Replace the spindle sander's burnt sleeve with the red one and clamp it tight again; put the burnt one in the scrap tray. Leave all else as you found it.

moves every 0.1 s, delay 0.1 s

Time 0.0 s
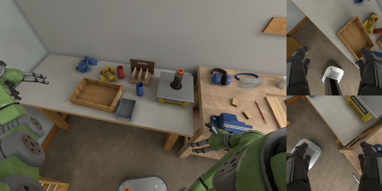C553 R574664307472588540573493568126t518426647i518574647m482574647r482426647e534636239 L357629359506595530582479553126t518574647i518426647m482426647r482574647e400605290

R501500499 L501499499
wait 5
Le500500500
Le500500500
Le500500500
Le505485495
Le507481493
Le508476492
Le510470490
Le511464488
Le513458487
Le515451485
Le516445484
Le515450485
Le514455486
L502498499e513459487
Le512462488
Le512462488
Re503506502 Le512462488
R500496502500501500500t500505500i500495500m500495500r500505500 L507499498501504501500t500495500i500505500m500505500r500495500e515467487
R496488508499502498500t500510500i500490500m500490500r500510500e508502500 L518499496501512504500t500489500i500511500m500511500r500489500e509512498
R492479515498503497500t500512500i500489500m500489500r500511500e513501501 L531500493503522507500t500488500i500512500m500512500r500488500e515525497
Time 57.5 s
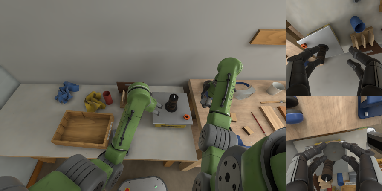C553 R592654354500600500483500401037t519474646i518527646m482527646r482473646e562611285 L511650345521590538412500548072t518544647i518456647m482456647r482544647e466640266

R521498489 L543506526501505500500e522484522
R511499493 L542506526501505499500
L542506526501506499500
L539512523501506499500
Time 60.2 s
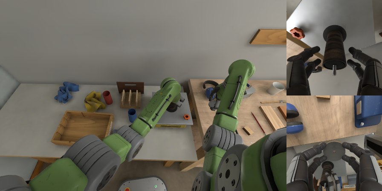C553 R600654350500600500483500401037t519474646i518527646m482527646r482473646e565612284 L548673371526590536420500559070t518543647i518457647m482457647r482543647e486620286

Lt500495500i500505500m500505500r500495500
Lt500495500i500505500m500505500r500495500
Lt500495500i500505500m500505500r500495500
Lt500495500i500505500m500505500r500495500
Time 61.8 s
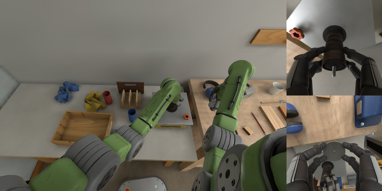C553 R600654350500600500483500401037t519474646i518527646m482527646r482473646e565612283 L548673371526590535420500559038t519527646i518473646m482472646r482528646e486620286

Ri502466486m502466486r502534486 L499468498
Ri502466486m502466486r502534486 L499462498
Ri502466486m502466486r502534486 L500459499
Ri502466486m502466486r502534486 L500458499
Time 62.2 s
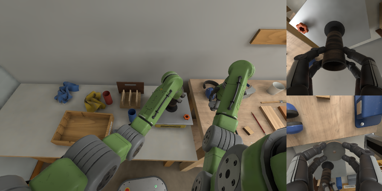C553 R600654350500600500483500401037t519474646i518527646m482527646r482473646e565612283 L548661371526590536419500559038t519527646i518473646m482472646r482528646e486619287

Ri502466486m502466486r502534486 L499458499
Ri502466486m502466486r502534486 L499457499
Ri502466486m502466486r502534486 L497458498
Ri502466486m502466486r502534486 L491464494500499500500
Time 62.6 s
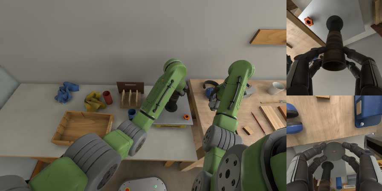C553 R600654350500600500483500401037t519474646i518527646m482527646r482473646e565612284 L548644371526590536420500559038t519527646i518473646m482472646r482528646e489615290

Ri502466486m502466486r502534486 L478475486499496500500
Ri502466486m502466486r502534486 L466490478498494501500
Ri502466486m502466486r502534486 L459504473498493501500
Ri502466486m502466486r502534486 L456512472498493501500
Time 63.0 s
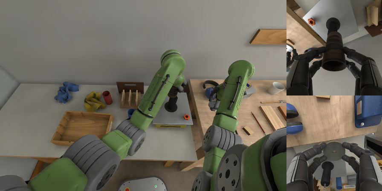C553 R599655350500600500483500401037t519474646i518527646m482527646r482473646e565612283 L540634366525590537417500556038t519527646i518473646m482472646r482528646e486618289

Ri502466486m502466486r502534486 L455516471498493501500
Ri502466486m502466486r502534486 L455516471498493501500
Ri502466486m502466486r502534486 L455517471498493501500
Ri502466486m502466486r502534486 L455517472498493501500
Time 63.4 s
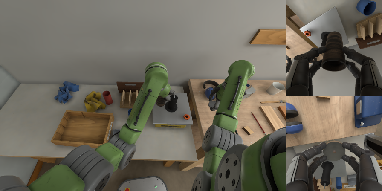C553 R600654350500600500483500401037t519474646i518527646m482527646r482473646e565612284 L522639355521590537412501547038t519526646i518473646m482472646r482528646e477630280

Ri502466486m502466486r502534486 L455517471498493501500
Ri502466485m502466486r502534486 L455516471498493501500
Ri502466485m502466486r502534486 L455516471498493501500
Ri502466486m502466486r502534486 L455517471498493502500
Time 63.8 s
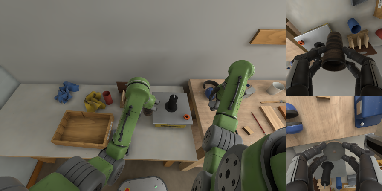C553 R600654350500600500483500401037t519474646i518527646m482527646r482473646e565612284 L504646343517591538408501538037t519526646i518473646m482472646r482528646e466639268

Ri502466486m502466486r502534486 L455517471498492502500
Ri502466486m502466486r502534486 L455517471498492501500
Ri502466485m502466486r502534486 L455517471498493501500
Ri502466485m502466486r502534486 L455518471498493501500
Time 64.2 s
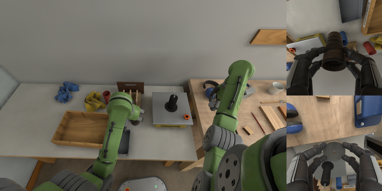C553 R600654350500600500483500401037t519474646i518527646m482527646r482473646e565612284 L486652332512592538404501528037t519526646i518473646m482472646r482528646e457645254

Ri502466486m502466486r502534486 L457522472498492501500
Ri502466486m502466486r502534486 L462528475498493501500
Ri502466486m502466486r502534486 L470537480499495501500
Ri502466485m502466486r502534486 L479544486
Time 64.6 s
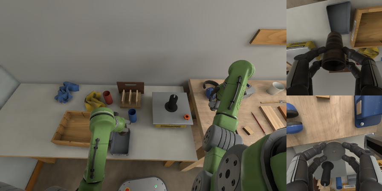C553 R600654350500600500483500401037t519474646i518527646m482527646r482473646e566612284 L469662321507593536402501519037t519526646i518473646m482472646r482528646e450647237

Ri502466485m502466486r502534486 L489545492500499501500
Ri502466486m502466487r502534487 L496540496t499484495i501521493m501523492r501479493
Ri502466486m502466487r502534487 L499533499i501521493m501524492r501479493
Ri502466486m502466486r502534486 L499524499i501521493m501523492r501479493
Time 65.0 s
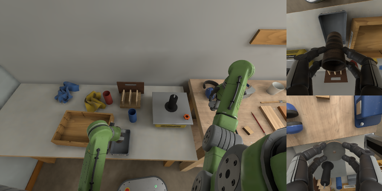C553 R600654350500600500483500401037t519474646i518527646m482527646r482473646e566612284 L463680317506594535401500516037t519526646i518473646m482472646r482528646e447646223

Ri502466486m502466487r502534486 L499512499i501521493m501523492r501479493
Ri502466486m503466487r503534486 L500503499i501521493m501523492r501479493
Ri502466486m503466487r503534486 Li501521493m501523492r501479493
Ri503466486m503466486r503534486 Lt499485496i501521494m501523493r501479494
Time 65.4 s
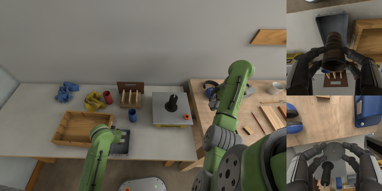C553 R600654350500600500483500401037t519474646i518527646m482527646r482473646e566612284 L463686317506593535401500516037t519526646i518473646m482472646r482528646e447646221

Ri503466486m503466486r503534486 Li501521494m501523493r501479494
Ri503466486m503466486r503534486 Li502521493m502523492r502479493
Ri503466486m503466486r503534486 L500498499t499484495i502521493m502523492r502479493
Ri503466486m503466486r503534486 L500497500i502521493m502523492r502479493
Ri503466486m503466486r503534486 Li502521493m502523492r502479493
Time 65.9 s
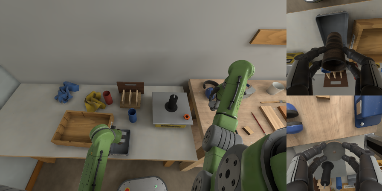C553 R600654350500600500483500401037t519474646i518527646m482527646r482473646e565612284 L463686317506593535401500516037t519527646i518473646m482472646r482528646e447646221

Ri503466486m503466486r503534486 L500499499i502521493m502523492r502479493
Ri503466486m503466486r503534486 Li502521493m502523492r502479493
Ri503466486m503466486r503534486 Li502521493m502523492r502479493
Ri503466486m503466486r503534486 L499506499i502521493m502523492r502479493
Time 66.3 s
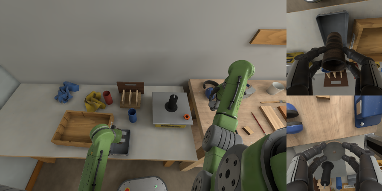C553 R600654350500600500483500401037t519474646i518527646m482527646r482473646e565612284 L463685318506593535401500516037t519526646i518473646m482472646r482528646e447646221

Rt498523491i503466486m503466486r503534486 L500516498501500499500i502521493m502523492r502479493
Ri503466486m503466486r503534486 L500523498i502521493m502523492r502479493
Ri503466486m503466486r503534486 L499524498i502521493m502523492r502479493
Ri503466486m503466486r503534486 L499522498i502521493m502523492r502479493
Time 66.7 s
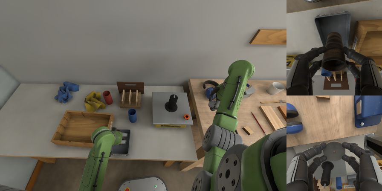C553 R600654350500600500483500401037t519474646i518527646m482528646r482473646e565612284 L464692318506593536401500516037t519526646i518473646m482472646r482528646e447645220

Ri503466486m503466486r503534486 L500518498i502521493m502523492r502479493
Ri503466486m503466486r503534486 L500514499i502521493m502523492r502479493
Ri503466486m503466486r503534486 L500512499i502521493m502523492r502479493
Ri503466486m503466486r503534486 L499508499i502521493m502523492r502479493
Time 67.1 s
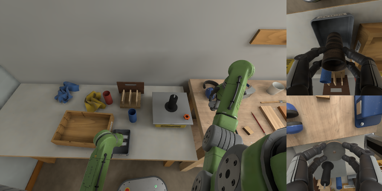C553 R600654350500600500483500401037t519474646i518527646m482528646r482473646e566612284 L464700317506593536401500516037t519526646i518473646m482472646r482528646e447645219

Ri503466486m503466486r503534486 Li502521493m502523492r502479493
Ri503466486m503466486r503534486 Li502521493m502523492r502478493
Ri503466486m503466486r503534486 Li502521493m502523492r502478493
Ri503466486m503466486r503534486 Lt499485496i502520494m502522493r502479494
Ri503466486m503466486r503534486 Lt499493499i501510498m501511498r501490498
Ri503466486m503466486r503534486 Lt500501500i500500501m500500501r500500501
Ri503466486m503466486r503534486 Li500499500m500499500r500501500
Ri503466486m503466486r503534486 Lt500502500i500498500m500499500r500501500
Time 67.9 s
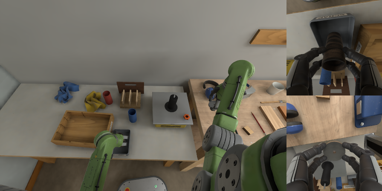C553 R600654350500600500483500401037t519474646i518527646m482528646r482473646e565612284 L464701317506593536401500516040t519528647i518472646m482471647r482529647e446645219

Ri503466486m503466486r503534486 Li500498499m500498499r500501499
Ri503466486m503466486r503534486 Lt500503500i500497500m500497500r500502500
Ri503466486m503466486r503534486 Lt500510500i500490500m500491500r500509500
Ri503466486m503466486r503534486 Lt500514500i500486500m500486500r500515500
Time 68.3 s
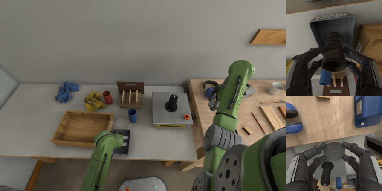C553 R600654350500600500483500401037t519474646i518527646m482528646r482473646e566612284 L464701317506593536401500516045t519530647i518469646m482468646r482531646e447645218

Ri503466486m503466486r503534486 Li500488500m500489500r500512500
Ri503466486m503466486r503534486 Lr500507500
Ri503466486m503466486r503534486 Lm500498500
Ri503466486m503466486r503534486 Lt499501500
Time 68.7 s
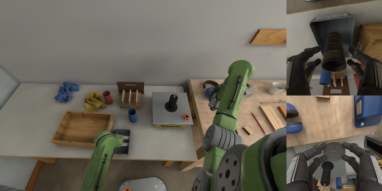C553 R600654350500600500483500401037t519474646i518527646m482528646r482473646e565612284 L464701317506593536401500516070t519543647i518457646m482456646r482544647e447645219

Ri503466486m503466486r503534486 L499492499
Ri503466486m503466486r503534486 L500479499
Ri503466486m503466486r503534486 L499465501
Ri503466486m503466486r503534486 L498457502
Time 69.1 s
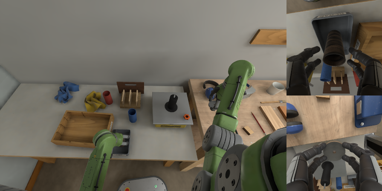C553 R600654350500600500483500401037t519474646i518527646m482528646r482473646e566612284 L464696317506593536401500516071t518544647i518457646m482456647r482544647e447645219

Ri503466486m503466486r503534486 L494461514501496500500
Ri503466486m503466486r503534486 L488473531502490500500
R499499500i503466486m503466486r503534486 L484485546503486500500
Ri503466486m503466486r503534486 L482494551503485501500
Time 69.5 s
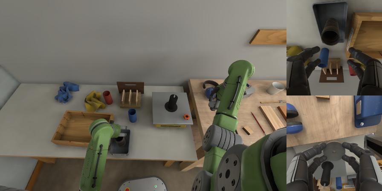C553 R600654351500600500483500401037t519474646i518527646m482528646r482473646e565612285 L460682327503592539400500507071t518544647i518456646m482456647r482544647e448647227

Ri503466486m503466486r503534486 L481498552503485501500
Ri503466486m503466486r503534486 L480498552504485501500
Ri503466486m503466486r503534486 L481498551504484501500
Ri503466486m503466486r503534486 L481498551504484501500
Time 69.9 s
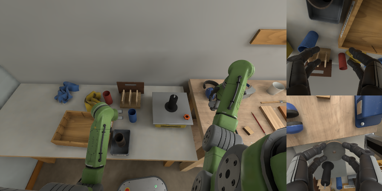C553 R600654350500600500483500401037t519474646i518527646m482528646r482473646e565612284 L452681348493590542401499486071t518544647i518456646m482456647r482544647e450647246

Ri503466486m503466486r503534486 L481498551505485501500
Ri503466486m503466486r503534486 L481498552505485501500
Ri503466486m503466486r503534486 L481501551504485501500
Ri503466486m503466486r503534486 L480505551504487501500
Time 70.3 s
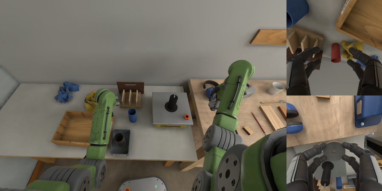C553 R600654350500600500483500401037t519474646i518527646m482528646r482473646e565612284 L444681371483588544407500464071t518544647i518456646m482456647r482544647e451642265

Ri503466486m503466486r503534486 L480509545503491501500
Ri503466486m503466486r503534486 L482512538
Ri503466486m503466486r503534486 L485512530502499500500
Ri503466486m503466486r503534486 L488511522
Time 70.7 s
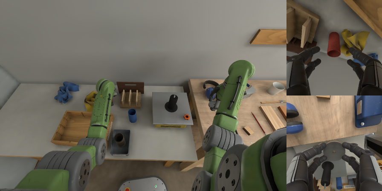C553 R600654350500600500483500401037t519474646i518527646m482528646r482473646e565612283 L436685389477587544411500454071t518544647i518456646m482456647r482544647e450634282

Ri503466486m503466486r503534486 L492508512
Ri503466486m503466486r503534486
Ri503466486m503466486r503534486 L499501499
Ri503466486m503466486r503534486
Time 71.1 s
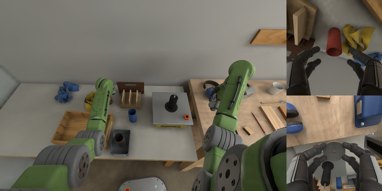C553 R600654350500600500483500401037t519474646i518527646m482528646r482473646e566612283 L434688394477587545411500454071t518544647i518456646m482456647r482544647e449629288

Ri503466486m503466486r503534486
Ri503466486m503466486r503534486 L499506500
Ri503466486m503466486r503534486 L497516503
Ri503466486m503466486r503534486 L495523507
Ri503466486m503466486r503534486 L493524511
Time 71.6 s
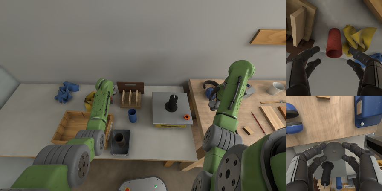C553 R600654350500600500483500401037t519474646i518527646m482528646r482473646e565612284 L433691395477586545411500454071t518544647i518456646m482456647r482544647e449628290

Ri503466486m503466486r503534486 L493522511
Ri503466486m503466486r503534486 L494519509
Ri503466486m503466486r503534486 L496511505
Ri503466486m503466486r503534486 L498503500
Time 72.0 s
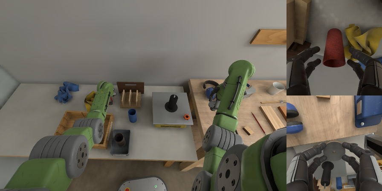C553 R600654350500600500483500401037t519474646i518527646m482528646r482473646e566612283 L431701400477587545411500454071t518544647i518456646m482456647r482544647e448620299

Ri503466486m503466486r503534486
Ri503466486m503466486r503534486 L500499497
Ri503466486m503466486r503534486
Ri503466486m503466486r503534486
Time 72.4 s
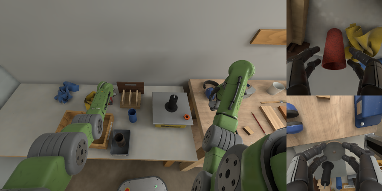C553 R600654350500600500483500401037t519474646i518527646m482528646r482473646e565612284 L431702400477586545411500454071t518544647i518456646m482456647r482544647e447618300

Ri503466486m503466486r503534486
Ri503466486m503466486r503534486
Ri503466486m503466486r503534486 L499498498
Ri503466486m503466486r503534486 L499497497
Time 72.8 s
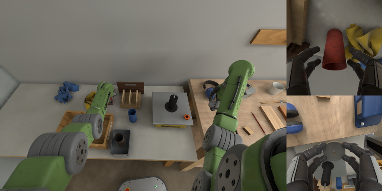C553 R600654350500600500483500401037t519474646i518527646m482528646r482473646e566612283 L431702400477586545411500454071t518544647i518456646m482456647r482544647e447618300

Ri503466486m503466486r503534486
Ri503466486m503466486r503534486
Ri503466486m503466487r503534487
Ri503466486m503466487r503534487
Ri503466486m503466486r503534486 Lt500497500i500504500m500503500r500497500
Ri503466486m503466486r503534486 Lt500495500i500505500m500505500r500495500
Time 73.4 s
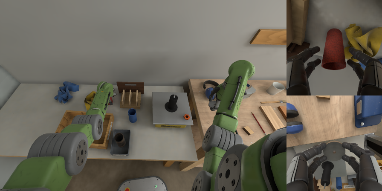C553 R600654350500600500483500401037t519474646i518527646m482528646r482473646e566612284 L431702400477586545411500454071t518544647i518456646m482456647r482544647e447618300

Ri503466486m503466486r503534486 Li500505500
Ri503466486m503466486r503534486 Lt500495500i500505500m500505500r500495500
Ri503466486m503466486r503534486 Lt500495500i500505500m500505500r500495500
Ri503466486m503466486r503534486 Lt500495500i500505500m500505500r500495500
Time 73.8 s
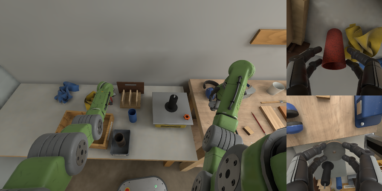C553 R600654350500600500483500401037t519474646i518527646m482528646r482473646e566612284 L431702400477586545411500454060t518538647i518462646m482461647r482539647e447618300

Ri503466486m503466486r503534486 Lt500495500i500505500m500505500r500495500
Ri503466486m503466486r503534486 Lt500495500i500505500m500505500r500495500
Ri503466486m503466486r503534486 Lt500495500i500505500m500505500r500495500
Ri503466486m503466486r503534486 Lt500495500i500504500m500505500r500495500
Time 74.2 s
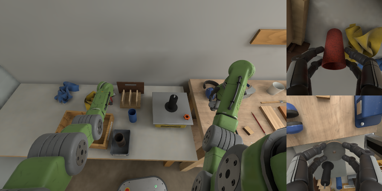C553 R600654350500600500483500401037t519474646i518527646m482528646r482473646e566612284 L431702400477586545411500454048t518532647i518468646m482467647r482533647e447618300

Ri503466486m503466486r503534486 Lt500495500i500504500m500505500r500495500
Ri503466486m503466486r503534486 Lt500499500i500499500m500505500r500495500
Ri503466486m503466486r503534486 L499496498t500499500i500500501m500501500r500499500
Ri503466486m503466486r503534486 L499488498t500492498i500510498m500510498r500491498
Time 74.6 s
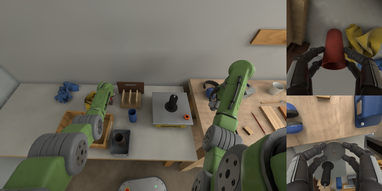C553 R600654350500600500483500401037t519474646i518527646m482528646r482473646e566612284 L431702400477586545411500454044t518529647i518469646m482470647r482529647e447618300

Ri503466486m503466486r503534486 L500478496t500486496i500519495m500519495r500482495
Ri503466486m503466486r503534486 L503468490t500482494i500524492m500525492r500476492
Ri503466486m503466486r503534486 L507461484t500484495i500522493
Ri503466486m503466486r503534486 L510456478
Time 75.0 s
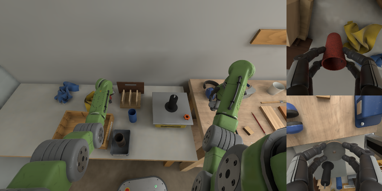C553 R600654350500600500483500401037t519474646i518527646m482528646r482473646e566612283 L432692398477586545411501454038t518526646i518472646m482472646r482527646e448625294

Ri503466486m503466486r503534486 L511452475
Ri503466486m503466486r503534486 L513452474
Ri503466486m503466486r503534486 L516452475499500500500
Ri503466486m503466486r503534486 L521455478499501500500
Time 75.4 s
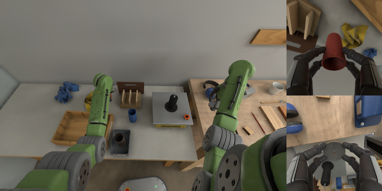C553 R600654350500600500483500401037t519474646i518527646m482528646r482473646e566612284 L437672388478586546411501455038t519526646i518472646m482472646r482527646e450633284

Ri503466486m503466486r503534486 L527459482498504500500
Ri503466486m503466486r503534486 L534466486498511500500
Ri503466486m503466486r503534486 L539472490497516500500
Ri503466486m503466486r503534486 L544477493496519500500
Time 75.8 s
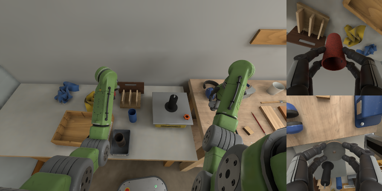C553 R600654350500600500483500401037t519474646i518527646m482528646r482473646e565612284 L450657381482587547407500464038t519526646i518472646m482472646r482527646e453634282

Ri503466486m503466486r503534486 L548479496496520500500
Ri503466486m503466486r503534486 L550480497497520500500
Ri503466486m503466486r503534486 L550481497497520500500
Ri503466486m503466486r503534486 L550481496497520500500
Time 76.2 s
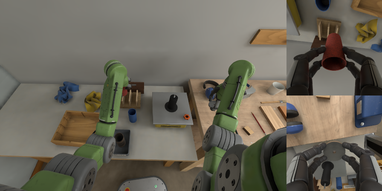C553 R600654350500600500483500401037t519474646i518527646m482528646r482473646e565612284 L470648380495589546400498492037t519526646i518472646m482472646r482527646e459631285

Ri503466486m503466486r503534486 L551481496497520500500
Ri503466486m503466486r503534486 L551481497497520500500
Ri503466486m503466486r503534486 L550481497497519499500
Ri503466486m503466486r503534486 L549481497497519499500
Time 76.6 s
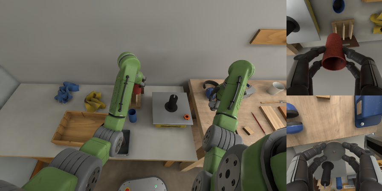C553 R600654350500600500483500401037t519474646i518527646m482528646r482473646e565612284 L492641379506591542402498520037t519526646i518472646m482472646r482527646e466626290

Ri503466486m503466486r503534486 L549481497498520500500
Ri503466486m503466486r503534486 L550481496498520500500
Ri503466486m503466486r503534486 L550482495498519499500
Ri503466486m503466486r503534486 L551484494498516499500
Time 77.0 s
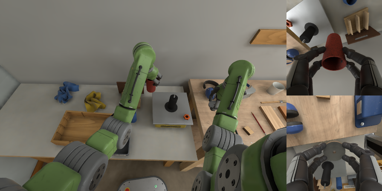C553 R600654350500600500483500401037t519474646i518527646m482528646r482473646e565612284 L513633378517592535412499547037t519526646i518472646m482472646r482527646e475618295

Ri503466486m503466486r503534486 L551488492498512500500
Ri503466486m503466486r503534486 L551492489
Ri503466486m503466486r503534486 L549496487500502499500
Ri503466486m503466486r503534486 L543502487
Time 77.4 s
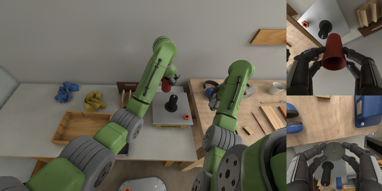C553 R600654350500600500483500401037t519474646i518527646m482528646r482473646e565612283 L535630374522593530419500559037t519526646i518473646m482472646r482527646e485608298

Ri503466486m503466486r503534486 L534507489
Ri503466486m503466486r503534486 L520513493
Ri503466486m503466486r503534486 L508515497
Ri503466486m503466486r503534486 L500511498
